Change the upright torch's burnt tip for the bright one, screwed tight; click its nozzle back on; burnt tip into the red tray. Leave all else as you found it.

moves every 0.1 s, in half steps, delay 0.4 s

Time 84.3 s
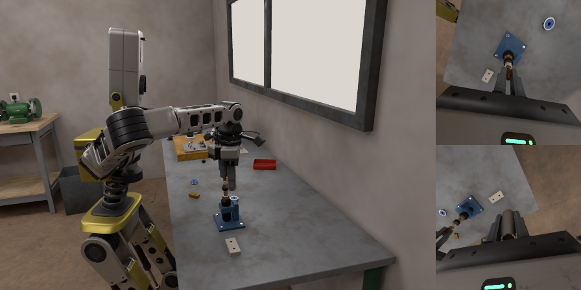C517 R508594457500600500489500401024e452536411 L503613517500600500585500553020e495568588

L500500500500412500500e499490503
L500500500500394500500
L500500500500392500500
L500500500500392500500
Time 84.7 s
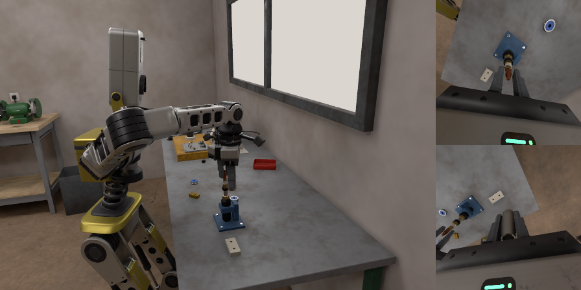C517 R508594457500600500489500401024e452536411 L503613517500600500579500562020e495568588

L500498500500392500500e498488501
L500498500500392500500
L498500501500392500500
L500500500500392500500
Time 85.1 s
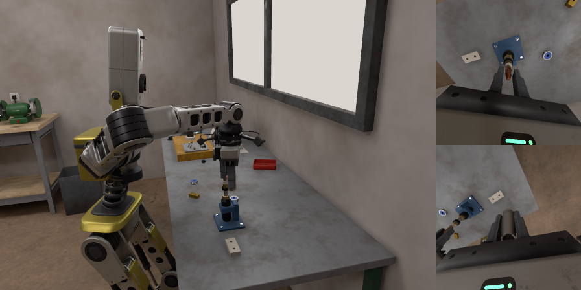C517 R507594457500600500489500401024e452536411 L503613517500600500511500599020e495567588

L500500500500392500500e498488501
L500500500500392500500
L500500500500392500500
L500500500500392500500
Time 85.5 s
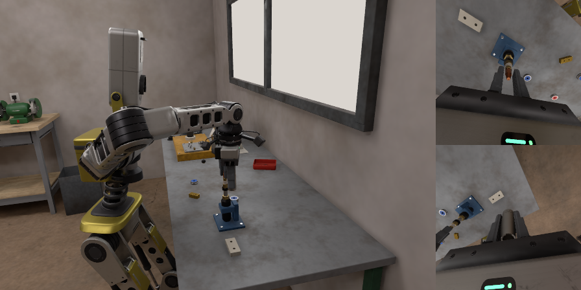C517 R508594457500600500489500401024e452536411 L503613517500600500434500575020e495565588

L500500500498392501500e498488501
L500500500498392501500
L500500500500394500500
L500500500500394500500
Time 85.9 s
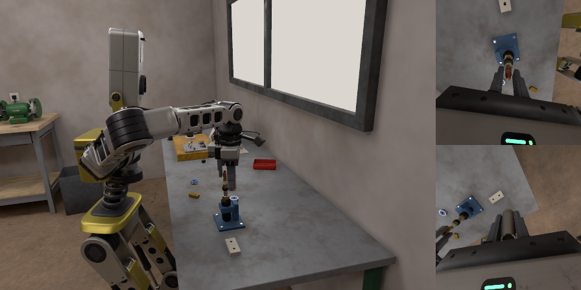C517 R508594457500600500489500401024e452536411 L503613517500600500400500502020e495563588

L500500500500392500500
L500500500500392500500e497484499
L500500500500400500500
L498500501500438500500
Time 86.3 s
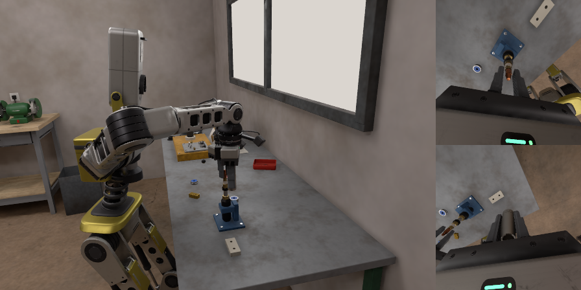C517 R508594457500600500489500401024e452536411 L503613517500600500431500428020e494561588

L500500500498478501480
L500500500498498501500
L500500500500508500500
L500500500500524500500
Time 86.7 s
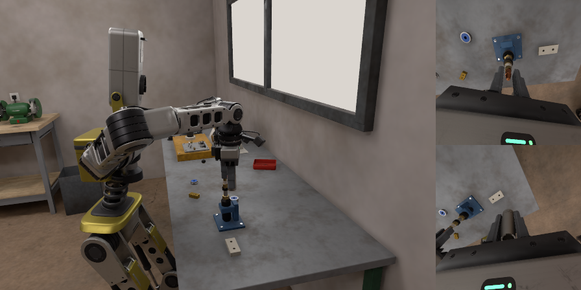C517 R507594457500600500489500401024e452536411 L503613517500600500494500400020e494559588

L500500500500542500500
L500500500500570500500
L500500500500596500500
L500500500500606500500e502506499
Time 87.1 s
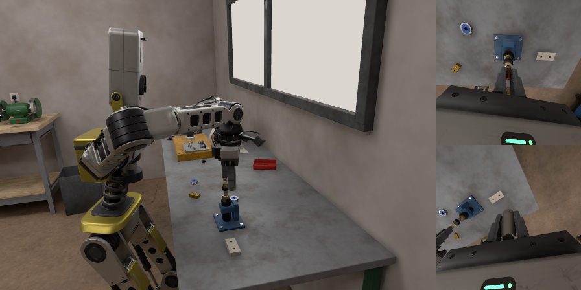C517 R508594457500600500489500401024e452536411 L503613517500600500498500400010e494559589

L500500500500608500500
L500500500500608500500
L500500500500608500500
L500500500500608500500e500502500
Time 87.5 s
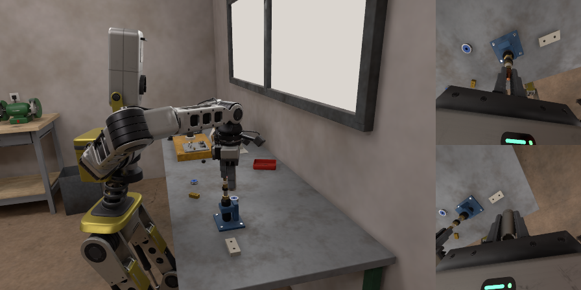C517 R508594457500600500489500401024e452536411 L503613517500600500443500418010e494561589

L500500500500608500500
L500500500500608500500
L500500500500608500500
L500500500500608500500e500502500
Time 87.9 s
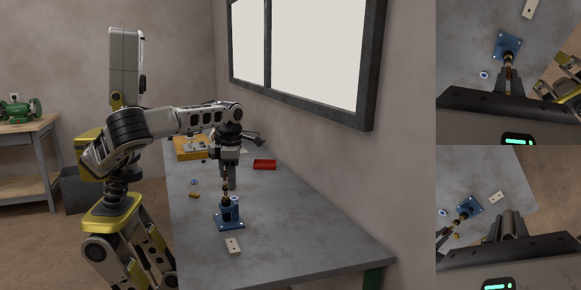C517 R508594457500600500489500401024e452536411 L503613517500600500401500487010e495563588

L500500500500608500500
L500500500500608500500
L500500500500608500500
L500500500500608500500
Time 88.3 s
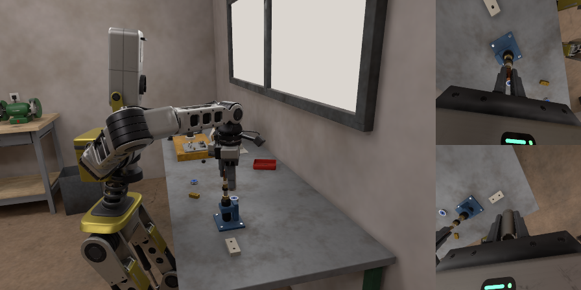C517 R508594457500600500489500401024e452536411 L503613517500600500424500564010e495565588

L500500500500608500500e500500500
L500500500500608500500
L500500500500604500500
L500500500500582500500
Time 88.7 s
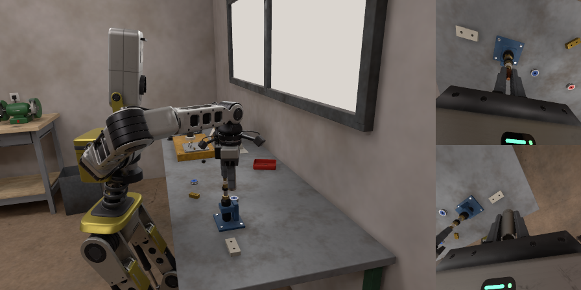C517 R508594457500600500489500401024e452537411 L503613517500600500496500600010e495567588

L500500500500558500500
L500500500500542500500
L500500500500530500500
L500500500500520500500
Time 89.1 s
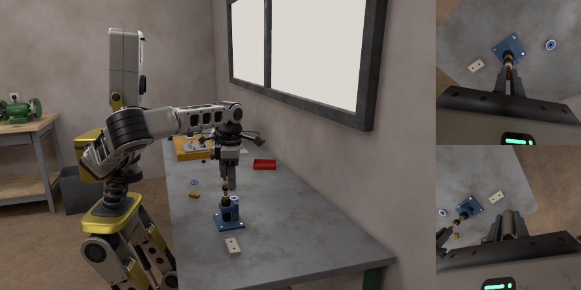C517 R508594457500600500489500401024e452536411 L503613517500600500568500573010e495568588

L500500500500512500500
hold
hold
L500500500500512500500
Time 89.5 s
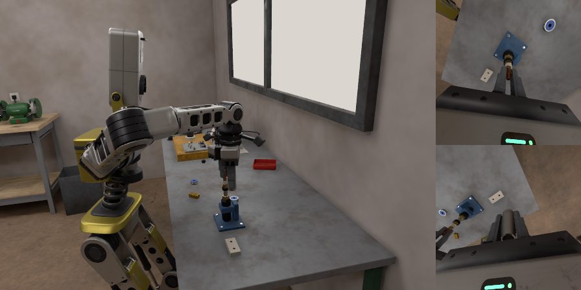C517 R508594457500600500489500401024e452536411 L503613517500600500585500552010e495568588

L500500500500520500500
L500500500500516500500e499492503
hold
hold
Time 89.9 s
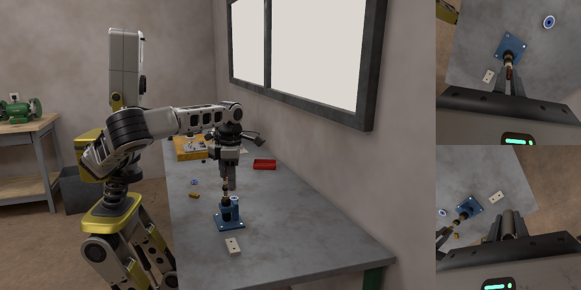C517 R508594457500600500489500401024e452536411 L503613517500600500587500549010e495569588

hold
hold
L500500500500502500519
hold
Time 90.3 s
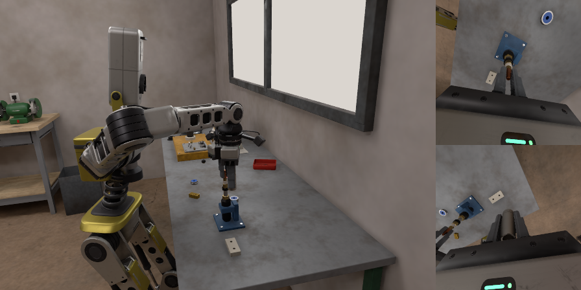C517 R507594457500600500489500401024e452536411 L503613517500600500591500542011e495568588

hold
hold
L500498500
L500484500500496500500
